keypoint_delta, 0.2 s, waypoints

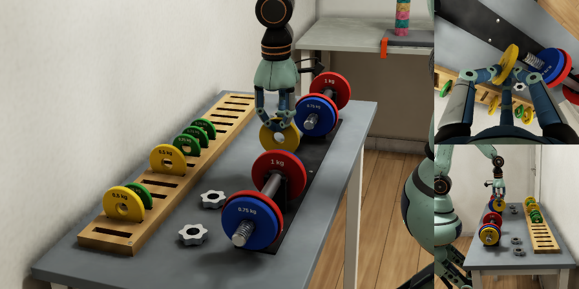R 100 494 1148, 0 100 -1, -37 0 -93, 4, tips 0 -18 146, 4 4 145, -5 3 146. Base. Camera 635, -3 42 91, 100 6 0

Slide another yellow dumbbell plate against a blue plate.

R506507491510500527490500476t500528483i468481469m532482468 B500500500
